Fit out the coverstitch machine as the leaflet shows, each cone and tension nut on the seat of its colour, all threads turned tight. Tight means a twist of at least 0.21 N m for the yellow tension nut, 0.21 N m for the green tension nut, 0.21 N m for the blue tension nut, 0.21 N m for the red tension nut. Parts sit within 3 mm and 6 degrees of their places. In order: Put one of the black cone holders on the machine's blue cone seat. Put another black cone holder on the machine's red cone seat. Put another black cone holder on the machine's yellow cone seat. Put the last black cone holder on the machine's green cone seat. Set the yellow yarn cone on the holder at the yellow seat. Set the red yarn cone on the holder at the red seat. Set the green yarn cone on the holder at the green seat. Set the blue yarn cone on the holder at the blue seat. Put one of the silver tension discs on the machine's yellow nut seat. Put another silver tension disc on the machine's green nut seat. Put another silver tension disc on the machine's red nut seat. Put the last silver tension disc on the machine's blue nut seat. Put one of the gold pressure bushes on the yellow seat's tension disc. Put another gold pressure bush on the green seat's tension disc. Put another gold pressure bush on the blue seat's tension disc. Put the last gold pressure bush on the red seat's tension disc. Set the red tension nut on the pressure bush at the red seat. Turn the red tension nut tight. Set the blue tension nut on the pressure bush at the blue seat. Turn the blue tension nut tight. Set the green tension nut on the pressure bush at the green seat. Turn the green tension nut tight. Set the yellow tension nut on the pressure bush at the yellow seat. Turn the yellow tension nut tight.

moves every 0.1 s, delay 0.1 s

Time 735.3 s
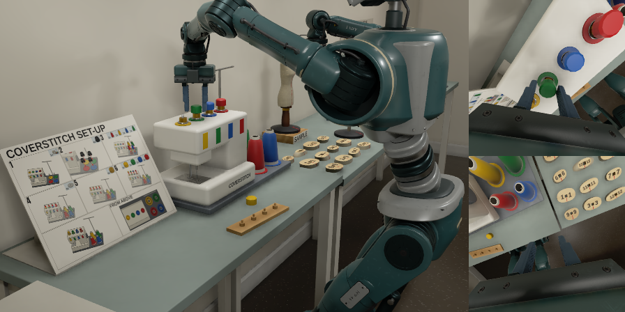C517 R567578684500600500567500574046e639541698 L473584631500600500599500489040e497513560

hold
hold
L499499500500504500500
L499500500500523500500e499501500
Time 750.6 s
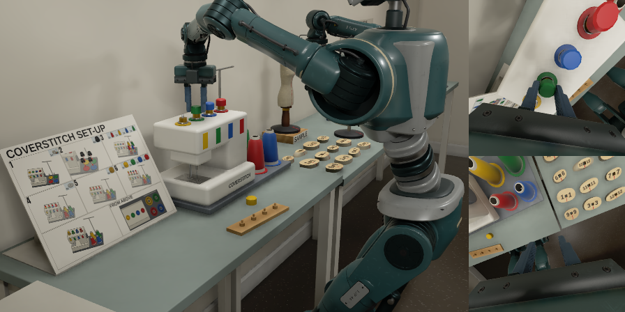C517 R567578684500600500567500574046e639541698 L474584631500600500595500470031e496514560

L500500500500553500500
L500500500500554500500
L500500500500555500500
L500500500500555500500
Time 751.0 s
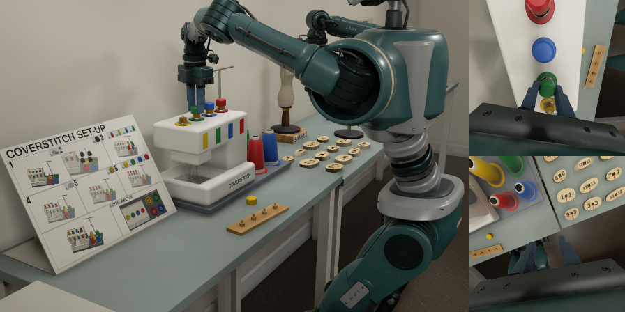C517 R567578684500600500567500574046e639541698 L474584631500600500556500417031e495516559

L500500500500554500500
L500500500500555500500
L500500500500555500500
L500500500500554500500e498504499
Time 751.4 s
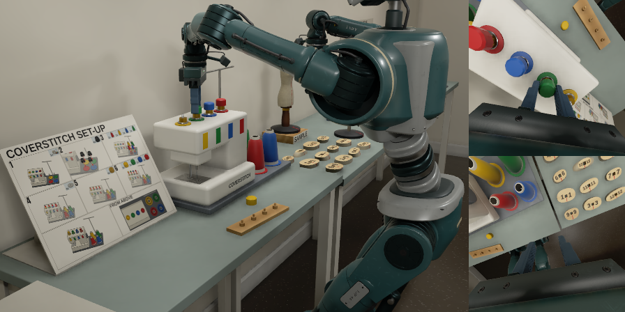C517 R567578684500600500567500574046e639541698 L474584631500600500470500404031e492520558

L501500500500555500500
L501500500500555500500
L501500500500555500500
L500500500499555500500
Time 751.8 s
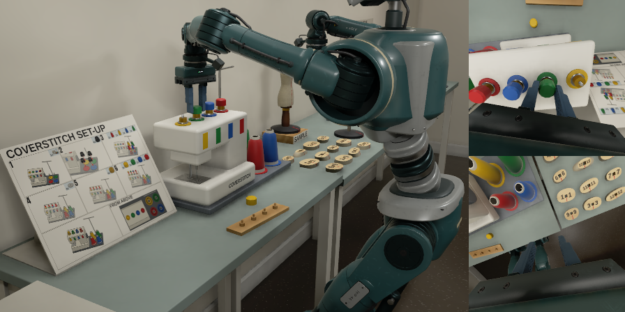C517 R567578684500600500567500574046e639541698 L474584631500600500411500454031e491523557

L500500500499555500500
L500500500500555500500
L500500500500555500500e499503500
L500500500500555500500
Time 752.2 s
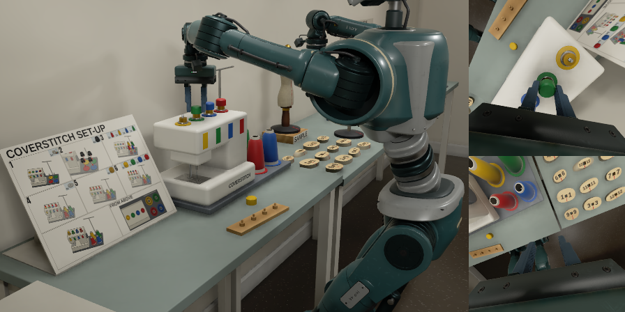C517 R567578684500600500567500574046e639541698 L474584631500600500405500532031e490525557

L500500500500554500500
L500500500500555500500
L500500500500554500500
L500500500500555500500
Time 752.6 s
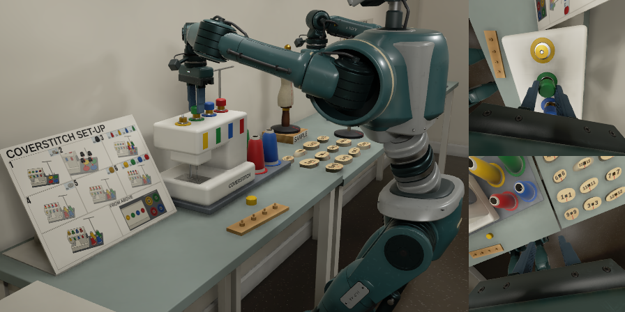C517 R567578684500600500567500574046e639541698 L474584631500600500456500590031e489527556

L500500500500555500500e499502501
L500500501500555500500
L500500501499555500500
L500500501500555500500
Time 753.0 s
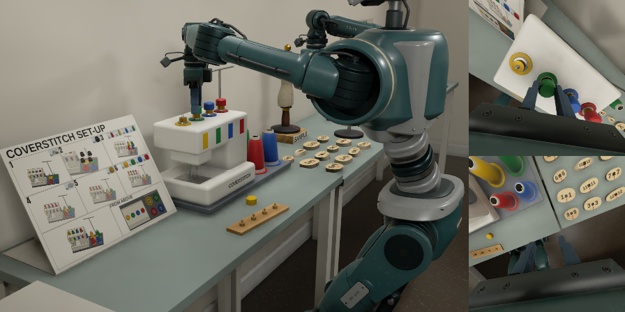C517 R567578684500600500567500574046e639541698 L474584630500600500533500594031e489529556

L500500501500554500500
L500500501500551500500
L500500501500533500500
L500500501500514500500
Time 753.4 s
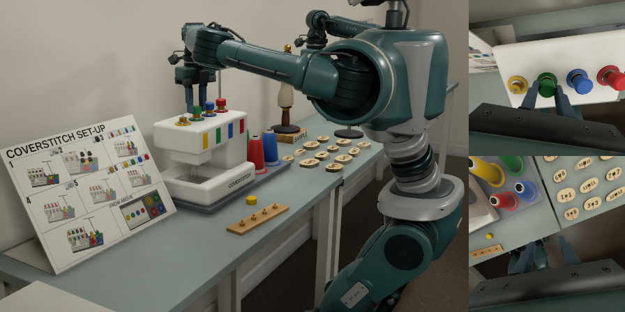C517 R567578684500600500567500574046e639541698 L473584630500600500584500555031e488531556

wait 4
L501500500
hold
L502500500
hold
hold
L502500500500501500510
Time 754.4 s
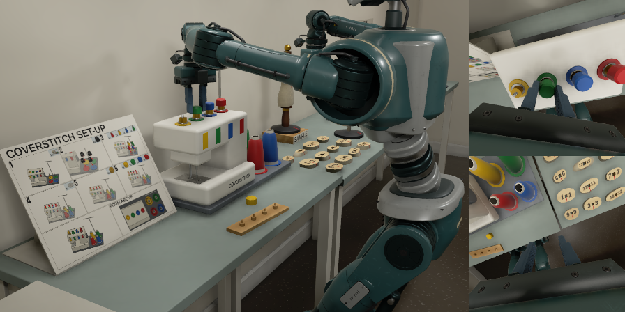C517 R567578684500600500567500574046e639541698 L473584631500600500585500553031e488531556

L502500500500501500509
hold
L499500500
L499500500500492500500
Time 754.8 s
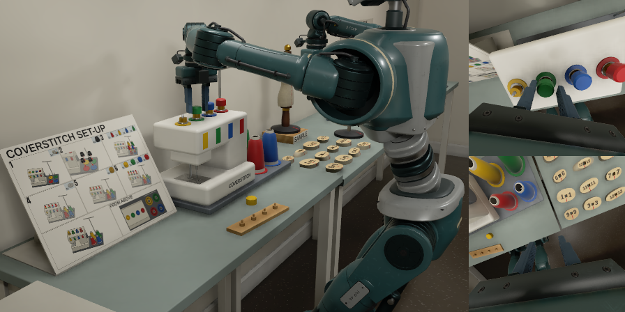C517 R567578684500600500567500574046e639541698 L474584631500600500585500552040e489531556

L500500500500478500500
L500500500500476500500e501496501
L500500500500486500500
hold
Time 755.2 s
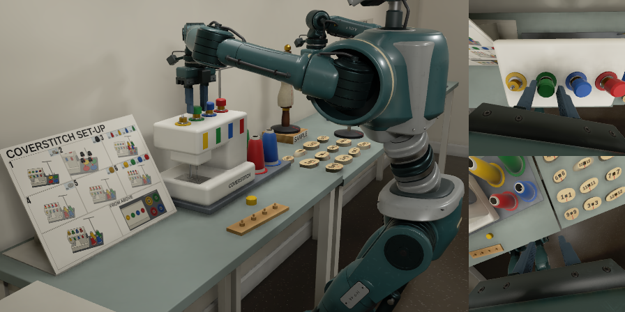C517 R567578684500600500567500574046e639541698 L474584631500600500569500572040e489530556

L500500500
L500500500500500500460
L500500500
hold
L501500501500501500500
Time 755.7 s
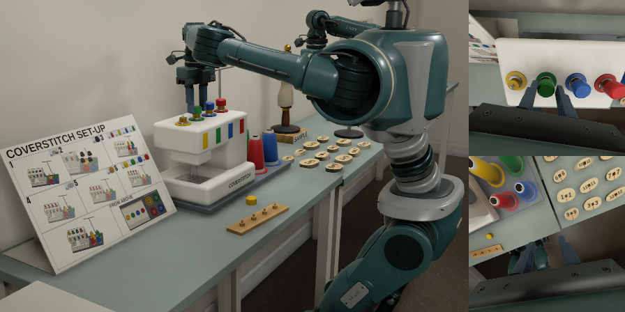C517 R567578684500600500567500574046e639541698 L474584630500600500569500573032e489530556

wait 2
L501500501500503500500
L501500501500508500500
L501500501500513500500
L501500501500515500500
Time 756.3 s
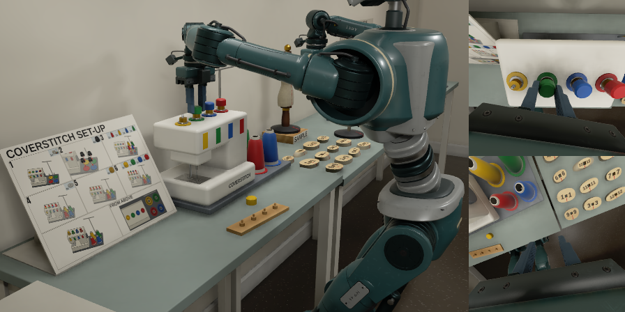C517 R567578684500600500567500574046e639541698 L474584630500600500573500569031e489530556

L501500501500515500500
L501500501500515500500
L501500501500512500500
L501500501500507500500
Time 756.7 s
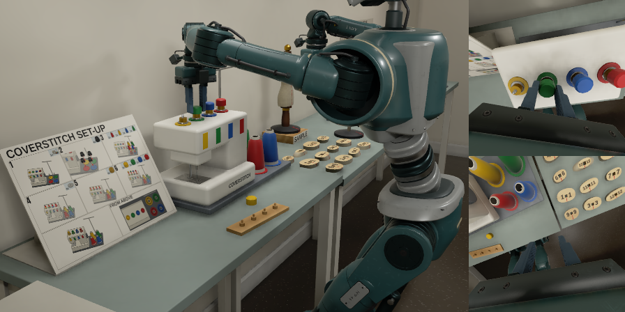C517 R567578684500600500567500574046e639541698 L474584630500600500584500555031e489530556

hold
hold
L501500501500502500515
hold
